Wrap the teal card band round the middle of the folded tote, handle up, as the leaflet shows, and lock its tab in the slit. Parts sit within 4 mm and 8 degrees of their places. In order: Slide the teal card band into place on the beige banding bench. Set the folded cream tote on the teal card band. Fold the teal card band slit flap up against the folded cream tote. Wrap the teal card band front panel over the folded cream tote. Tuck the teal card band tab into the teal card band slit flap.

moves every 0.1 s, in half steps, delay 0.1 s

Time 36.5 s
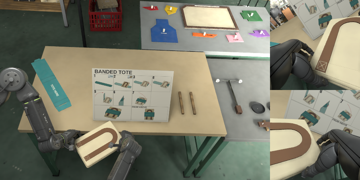C552 R493771381469595507518499598049t511497605i512579606m505538553r491536547l482535543e469726289 L442771379531595496483501401046t512501605i512424604m505462553r491464547l481465542e388682400

B463533495
B467530495
B471527496
B475523497
B479519497
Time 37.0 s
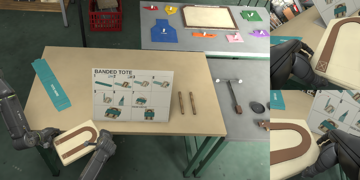C552 R468771382470595508520499598049t511497605i512579606m505538553r491536547l482535543e443726291 L417771380531595495482501402046t512501605i512424604m505462553r491464547l481465542e364682403

B484514498
B488510499
B493506499
B497504499
B497508500
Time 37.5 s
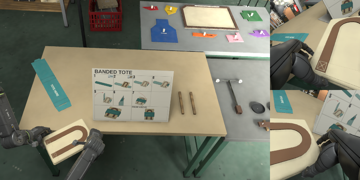C552 R458771382470595508521499598049t511497605i512579606m505538553r491536547l482535543e432726291 L407771381531595495481501402046t512501605i512424604m505462553r491464547l481465542e353682404

B492519500
B487531500
B483541500
B480548500
B477554499
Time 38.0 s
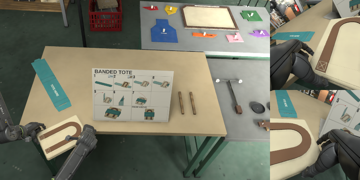C552 R447771390469595508521498598049t511497605i512579606m505538553r491536547l482535543e421726299 L396771389531595495481501402046t512501605i512424604m505462553r491464547l481465542e342682412

B476557499
R497498497 B476558499
B477555500
B479550500
B482543500
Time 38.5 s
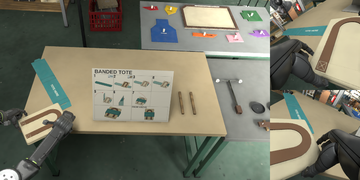C552 R420771408470595508521499598049t511497605i512579606m505538553r491536547l482535543e393726317 L369771407531595495481501402046t512501605i512424604m505462553r491464547l481465542e315682430

B485535500
B490524500
B495511500
B502506500
B510511500
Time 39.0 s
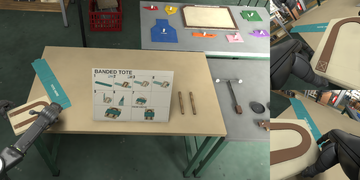C552 R404771418470595508521499598048t511497605i512579606m505538553r491536547l482535543e379726327 L354771417531595495481501402046t512501605i512424604m505462553r491464547l481465542e300682440

B519521499
B526531500
B532539500
Rt504510502i501487501 B536544500
B539546500
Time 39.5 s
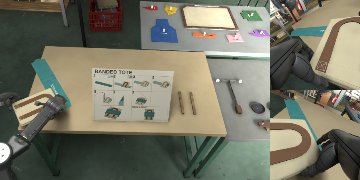C552 R407771435470595508521499598049t511497605i512579606m505538553r491536547l482535543e381726344 L356771434531595495481501402046t512501605i512424604m505462553r491464547l481465542e302682457

B539547500
B537545500
B533540500
B528532500
B520524500
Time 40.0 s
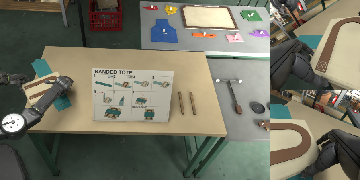C552 R411772467470595508521499598049t512497605i512578606m505538553r491536547l482535543e384726375 L360772466531595495481501402046t512501605i512424604m505462553r491464547l481465542e306682488

B511514500
hold
hold
hold
hold
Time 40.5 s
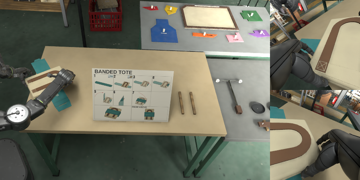C552 R412771475470595508521499598049t512497605i512578606m505538553r491536547l482535543e386726383 L361771474531595495481501402046t512501605i512424604m505462553r491464547l481465542e307682497

hold
hold
hold
hold
R512516492 L515516492500500500500
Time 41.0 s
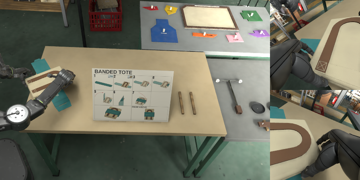C552 R412771475470595508521499598049t512497605i512578606m505538553r491536547l482535543e385726384 L361771474531595495481501402046t512501605i512424604m505462553r491464547l481465542e307682497

R529534488 L530534487
R539544486499498501500 L541544483499498499500e536556489
R536542486 L539542483e531558492
R522528490 L525528487e517548502
R508514494499500499500 L511512494500500500500e508524499
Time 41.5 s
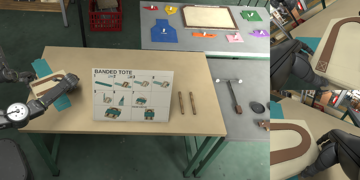C552 R418778473469595507520499598049t512496605i512578606m505538553r491536547l482535543e383729389 L367778472531595494481500402046t512501605i512424604m505462553r491464547l481465542e312689495

Le503508500
L499498499
hold
hold
R496508499 L497510500
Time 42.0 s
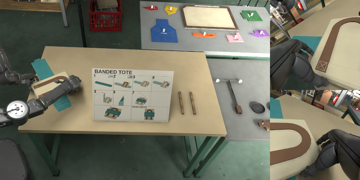C552 R420780472469595507520499598049t512496605i512578606m505538553r491536547l482535543e382729391 L368779471530595494481500402045t512501605i512424604m505462553r491464547l481465542e313692495

R494518498500502497500 L497522500
R494522498t502511501i501489501 L499526501
R494520498t502508501i501491501 L499522501t501492501i500507500
R496512499500500500500t500503500i500497500 L500512500500502497500t500497500i500502500
Rt500499500i500500501 Lt500501500i500500501
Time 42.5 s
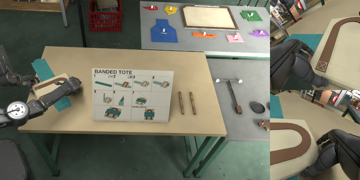C552 R419784472470595507521499598049t512496605i512578606m505538553r491536547l482535543e381731391 L368784471530595494481500402046t511502605i512424604m505462553r491464547l481465542e314695495

Rt500499500i500501500 Li501499502
Rt501498500i500501500 Lt501502501i501499503
Rt501499500 Lt501502500i501498502
Lt501503500i500497501
Ri501501500
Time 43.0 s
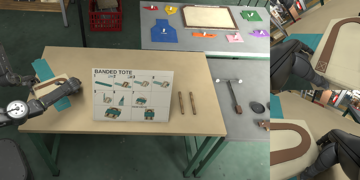C552 R419784473470595507520499598054t512492604i511580606m505538553r491536547l482535543e380731392 L368784471531595494481500402051t512505605i512420606m505462553r491464547l481465542e314696496

R497498497t501502501 L496498499
R504496498i501501499 L490498499
R511492496 L484494500
R515472489 L483476501t500499500
R516454476i500506499m500499509r500498509l501498507 L489456504i500496499m500501509r500502509l501503508
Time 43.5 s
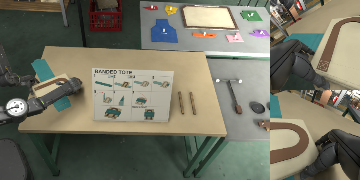C552 R421784472470595507520499598051t513494605i512578607m505538553r491536547l482535543e379730395 L367784471531595494481500402053t512507604i512420606m505462553r491464547l481465542e313695496

R515450468500500497500m500499507r500498506l501498505 L499450504500506500500m500501507r500502506l501502506
R511460464500498494500t500502500i500504499m500499508r500499507l500498506 L509456508500512500500t500498500i500498499m500501508r500501507l501502506e481466507
R505480464499496492500m500500503 L519474512500522500500t500496501i500501501m500500503l500500502
R499496465499494492500t500507501i500495501m501500500r500501500l501500500 L525490514500530500500t501491502i501507502m500500499r501500500l500500499
R495508466499492489500t500502499i500500498m500500501r500500501l501500500 L529500518501536499500t500498498i500503498m500500501r500500501l500500501e478510525
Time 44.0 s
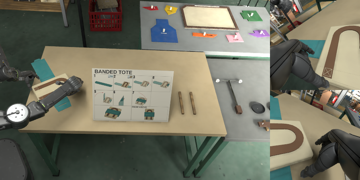C552 R424776466473596506519499598049t513497605i512580606m505536562r491534555l482533550e384728386 L368776473531595491473500404050t512503605i512417606m505463562r491466555l482467549e309689498

R494512465499492489500t500503496 L531504519500538497500t500499500i500501500m500500501e472526534
R494514465498492487500t500502494l500500501 L532506518500538497500t500497500i500502500m500500499r500500499l501500500e467536540
R495516463498492487500t500503494i500498494 L534504519500538497500t500501498i500500497m500500501r500500501l500500501e470544537
R496516465498492487500t500504494i500496494 L532506518500538497500t500498493i500502494e470544534
R496514465499492489500t500505493i500494491 L534506519500538497500t500499493i500501493m500500501r500500501l500500501e469540532
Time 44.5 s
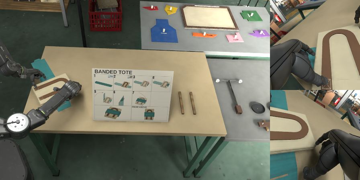C552 R424779459482598504513499599041t513503599i513577602m505536563r491534555l482533550e387730375 L376777476528595483447500415042t513499604i513423605m505464562r492466555l482467550e304694505

R495516466499492489500t500505493 L534506519498538496500t500498494i500502494
R494514465499492489500t500505494i500496494e506502463 L534506519498538496500t500496493i500504494
R494514465498492487500t500504497i500495496 L532506518499538499500t500495493i500504494e487520512
R496514465499492486500t500505499i500495497 L532506518499536499500t500495494i500504494e492524509
R496514465499492486500i500496498 L529510515500532497500t500497499i500501500
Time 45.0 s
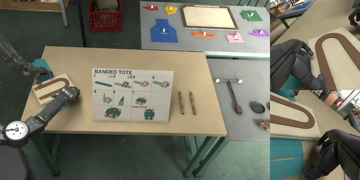C552 R423783452491600502507499600030t513510591i513569592m505536563r491534555l482533550e388731366 L383778480522594475426500433034t513493593i513428594m505463562r492466556l482467550e300699509

R495516466499492489500t501505499i501497499 L522516511500524497500t500496500i500504499m500500499r500500499l500500499
R495520472498494490500t500501500i500499500 L513520506500516497500t500499499i500502499m500500501r500501500
R496522478498496493500t500503499i500497499m500500498r500500499l500500499 L504522501t500498499i500502499m501500500r500500499
R496516486t500501500i500499500m500500499r501500500l501500500 L500518500t500496499i501503499m500500498r500500498l500499499
R498508493500498497500i500497500r500500499l500500499 Lt500493499i501506499l501500498
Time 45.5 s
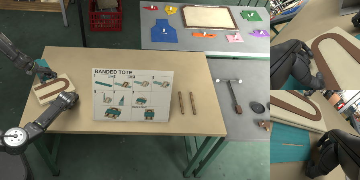C552 R423787446499600501503499600023t513515590i513565591m505536562r492534555l482533550e388732359 L387782481520594472417501444029t513489591i513432592m506463562r492466555l482467550e300703510

Rt500499500m500500501r500500501l500500501 Lt500493499i501507498m500500497r500500497l501500498
Lt499503500i500497500m500500502r500500502l500500501
Rt500503499i500496499m500500499r500500499l500500499 Lt498506500i499495500r500500502
R497498500t500500501i500499500m500501500r499500500l501500500 Lt498508500r500500502
Rt500503500i500497500m500500499r500500499l500500499 Lr500500501
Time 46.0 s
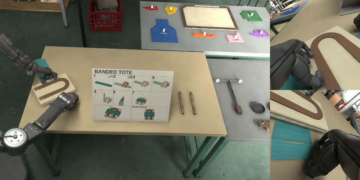C552 R423788445499600501502499600020t513516590i514561591m505536562r492534555l482533550e388732359 L387783482520594472417501444026t513486591i513433591m505463562r492466555l482467549e300704510

R496500499t500499501i500502501m500500501r500500501l500500501 Lt499507500i500499500
R497504500 Lt499506500
R497510500
R496512502499502499500 L497506497
R495510503
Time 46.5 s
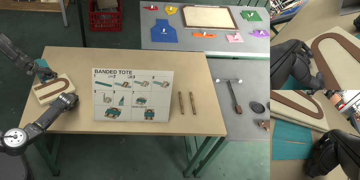C552 R423789446500600501502499600021t513516591i514563592m505537562r492534556l482533550e388733359 L387782482520594472417501444030t513490591i513431591m505463562r492466555l482467550e300704510

R492506509
R489504512 Lt498504499
R487504515
R488504513t501501499
hold
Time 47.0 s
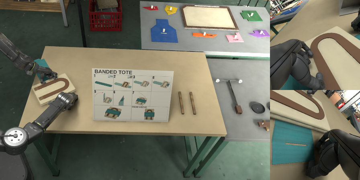C552 R422790447500600500503500600022t511515591i514562591m505537562r492534556l482533550e388733360 L387782481520594472417501444031t512491591i513431591m505463562r492466555l482467550e300704510

R493500507t503502499i499501500 Lt500503499
R493496505t504502500i499501501 Lt501502499
R493488505t505502499i499502501
R492480506 Lt502501499
R491474508t506503499
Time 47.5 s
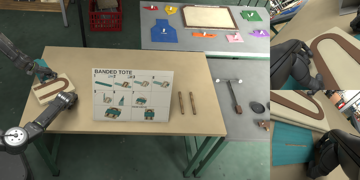C552 R422789448500600500503500600023t511515591i513563592m505537562r492534556l482533550e388733360 L387782482519594472417500444032t511492591i513431591m505463562r492466555l482467550e300704510

R489470512i500499500
R488470513t507503498 Lt502500499
R488472513t506504498
R495482503
R508496485
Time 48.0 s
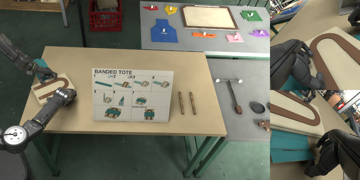C552 R420783450500600500503500600021t515516589i513563592m505537562r492534556l482533550e389731360 L387783482520594472417500444030t514491591i513431591m505463562r492466555l482467550e300704510

R517514472
R517532472t501500501 Lt499500499
R510536482t497498501
R500532500
R492520512t497498501e498506517
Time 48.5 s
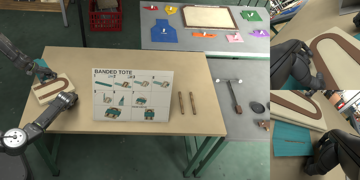C552 R423788446500600500503500600020t516517590i513563592m505537562r492534556l482533550e388732358 L387783481520594472417501444030t514490591i513431591m505463562r492466555l482467550e300704510

R486510519e500498518 Lt499501499
R483494522
R483480522t499500500
R482466524 Lt498501499
R479458527
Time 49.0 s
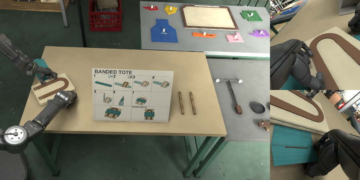C552 R420788450500600500503500600021t514516591i514562592m505537562r492534556l482533550e388732361 L387783481520594472417501444030t513490591i513431591m505463562r492466555l482467550e300704510

R475456534
R471458541
R466466547
R462478552
R461490553
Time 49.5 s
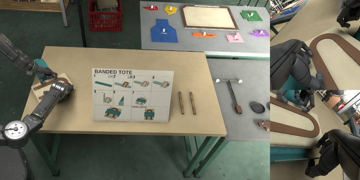C552 R415780458500600500503500600021t513516591i514562592m505537562r492534556l482533550e389729365 L387782481520594472417501444030t513490591i513431591m505463562r492466555l482467550e300704510

R465502549 Lt499500499
R472506534503506503500t501500500 L497496503
R483504517509516505500 L493478507501500501500
R490500499513526509500e504500477 L480470525506500502500t499501499
R492496491518534510500e506502463 L461472551509500505500t500501500e459484525
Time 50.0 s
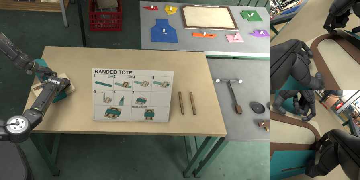C552 R410780466498600502508498600021t514516591i514562592m505537562r492534556l482533550e388729371 L387781482519594472417500444029t512489590i513431591m505463562r492466555l482467550e299704510

R492494485521538513500 L442486574513500509500i500499500e438498534
R491496486521540513500 L433496591516500512500t501501500e431508535
R492496488519540514500 L430502598518500513500e428510533
R493496486519538514500 L428502602518500513500e430508528
R492498485522538514500 L428502602518500513500t500501500e427512526
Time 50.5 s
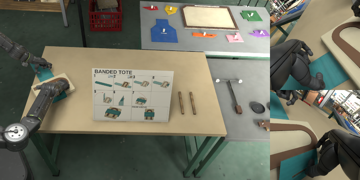C552 R408779464492598518536486592021t514516590i514562592m505537562r492534556l482533550e389730362 L375779500513598482417501444031t513490591i513431591m505463562r492466555l482467550e287702517

R490498484521540513500 L427502601518500513500e430512521
R490498484521540513500 L427504601519500514500t500501501i500499501
R490498484519540514500 L428504599518500513500e437510514
R493498483522540514500 L438510589515500513500e448518510
R492500482522540514500 L448520571510500509500e462518507
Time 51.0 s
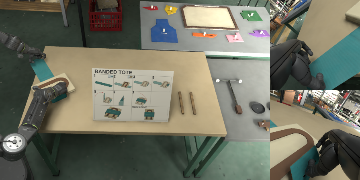C552 R407778461490593535563479575021t514516590i513563592m505537562r492534556l482533550e387736354 L360780522504600495417500445032t513491592i513430592m505463562r492466555l482467550e271704521

R490500484521540513500t499500500 L462530552507500507500
R490500481521540513500 L474538533
R490500481521540513500 L484534521
R490502481521540513500 L492522509
R489502482519538514500
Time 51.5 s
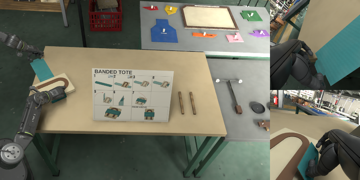C552 R405778458494586551584476549021t513516590i513563592m505537562r492534556l482533550e382746349 L353787532500600499417499445032t513491592i513430592m505463562r492466555l482467550e266708523

R490504484518534513500
R493510486513526509500t501499500
R495518493507516504500
R497520497
hold
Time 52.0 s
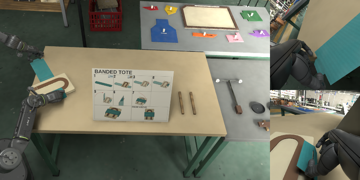C552 R404780456500580560593478529021t514516590i513563592m505537562r492534556l482533550e377754347 L353787533500600499417500445032t513491592i513430592m505463562r492466555l482467550e266708523

hold
hold
Rt498499501
R497504500501500499500
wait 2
Rt497499500 L497504497
L496510496501498499500
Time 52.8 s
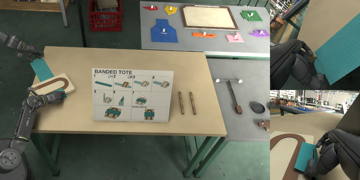C552 R403780456500580561593479529020t515517590i513563592m505537562r492534556l482533550e376755347 L353787532500600499417500445032t513491592i513430592m505463562r492466555l482467550e266708523

Rt497498500 L493516496
L493516496
Rt497498501
L497506497501500501500
hold
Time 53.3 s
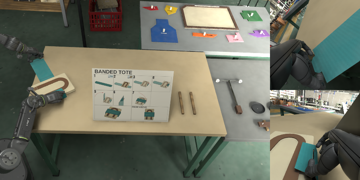C552 R403780456500580561593479529020t514516590i513563592m505537562r492534556l482533550e376755347 L352789532501600500417501444032t513491592i513429592m505463562r492466555l482467550e266710523

Lt500497499i500504500
Lt501495499i501506500
Rt497497500
Lt501495499i501505500
Lt500499500i500501500
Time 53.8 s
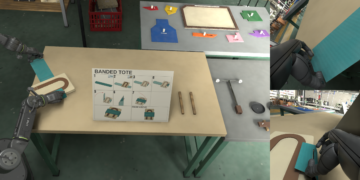C552 R403780456500580561593479528020t514517590i513563592m505537562r492534556l482533550e376755347 L352790532500600501417501444026t513488591i513434591m505463562r492466555l482467550e266710523

Lt500497499i500503499m500500499r500500499
R499506499 L499498499t500496499i500504499m500500497r500500498l501500498
L499490499501500501500r500500497
L499478499504500504500m500500497
Rt498497501 L500466497506500505500i500504500m500500498r500500498l500500498
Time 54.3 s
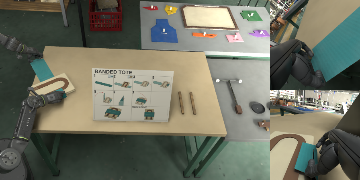C552 R404780456500580561593479529021t514516590i513563592m505537562r492534556l482533550e376755347 L352790532500600501417500444024t513486590i513435591m505463560r492466554l482467548e266710523

L501458496510500506500t500495499i501505499m500500497r500499498
L502450494512500508500r500500498l500500498
L505440491515500510500m500500497r500500498l500500498
L509428484518500513500t500494499i501506499r500500498e521458494
L516416476521500516500t500493499i501507499m500500498r500500498l500499498e532450491
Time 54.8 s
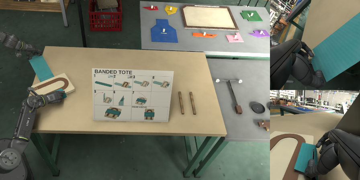C552 R404781456500580561593479528021t514516590i513563592m505537562r492534556l482533550e376755347 L352781531495600508417501444024t514486590i514435591m505463556r492466551l482467546e266706522

Rt498497501 L522408466524500518500i501508498m500500498r500499498e547444486
L528404456525500520500t500491498e557444481
L535404445528500519500i501509497m500499498l500499499e572440473
L541408438530500521500r500499499e583438464
L547416429530500521500e599422446
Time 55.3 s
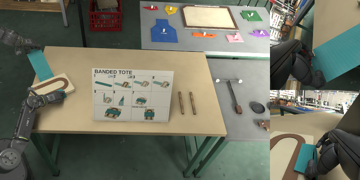C552 R403781456500580561593478528021t514516590i513563592m505537562r492534556l482533550e376755347 L356762525484595525417501444024t513486591i513435591m505463553r492465548l482466544e275695519

Rt499498501 L551426425528500522500e607408424
L551438425525500520500e608406408
L545450431524500518500e596418403
L534464450e566448428
L517482475507500504500
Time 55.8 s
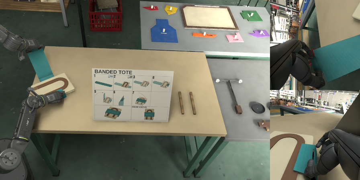C552 R404781456500579561593478528022t515515591i513563592m505537562r492534556l482533550e376755347 L366747511471585544417500444024t513486591i513436591m505462553r492465547l482465543e295677504

Rt498498500 L493502507493500493500
L473518537479500484500
L460534555469500478500
L453544562463500475500
L453552562460500473500e393574579
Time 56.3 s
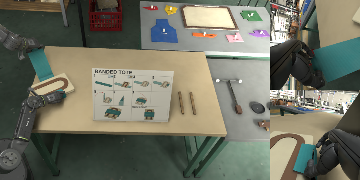C552 R404781456500579561593478528022t515515590i513563592m505537562r492534556l482533550e376755347 L365747512475589538417500444024t513486591i513436591m505462553r492465547l482465543e292676506

Rt498498500 L456558559460500473500e391596575
L458566556461500471500e393610563
Rt498497500 L460572555461500471500e402598544
Rt499497500 L462576549461498471500
L469578542463500473500
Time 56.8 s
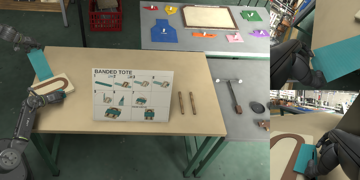C552 R403781456500579561593478528022t514515590i513563592m505537562r492534556l482533550e376755347 L357761524493599510417500444024t513486591i513436591m505462553r492465547l482465543e270694520

L475572531467500477500
Rt499497500 L482560524473500479500t501493498i501507498
Rt500497500 L490538515484500485500t500498500i500502500
L495518506t500501500i500499500
Rt501497501 Lt499502500
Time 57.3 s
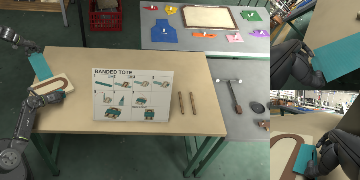C552 R403781456500579561593478528023t515513590i513563592m505537562r492534556l482533550e376755347 L353775530509599487417500444024t513486591i513436591m505462553r492465547l482465543e259705523

Rt501496501 Lt499502500i500497500
Rt502496500 Lt499505501i499495501m500501502r500500501l500500501
Rt501496500 Lt500506502i499494502m500501506r500500503l500501503
Rt501496500 Lm500502506r500501503
L499500499497500500500m500501506r500501505l501502504
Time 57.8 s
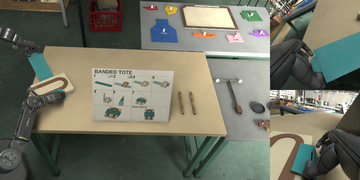C552 R404781456500579561593478528025t518512591i513563592m505537562r492534556l482533550e376755347 L353776531510599486417501444031t512491592i513431593m505463555r492465549l482465544e258706523

Rt500496500 L497510500490500494500m500500504l500500503
L495522503478500486500i500499501m500499503r500501504
Rt499495500 L492530506470500479500t502501501m500499502l500500501
Rt499496500 L491534508464500474500l501501502
L492538509463500473500t503501501
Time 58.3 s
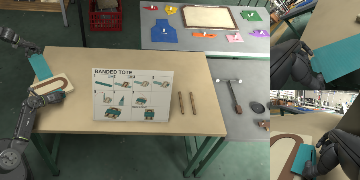C552 R404781456500579561593478528026t518510591i513563592m505537562r492534556l482533550e376755347 L352779531516596476417500444035t511493593i512428594m505463562r492466554l482466548e257708523

L494538510463498473500
Rt500496500 L498536506463498473500t503501501
L501532499463498473500
L510512482470498476500
L521488468481498483500
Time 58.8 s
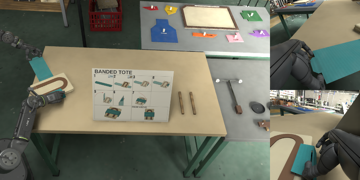C552 R404781456500580561593478529027t518510591i513563592m505537562r492534556l482533550e376755347 L352786532532581451417499445036t511494594i512428594m505463562r492467555l483467550e253721522

L526454459500504494500t505501500
Rt500496499 L526428462519510503500t506501501
L525412463528518501500t506501501e506430508
L523410465530526497500t506501501i501500501e506444505
L525416463526534488500
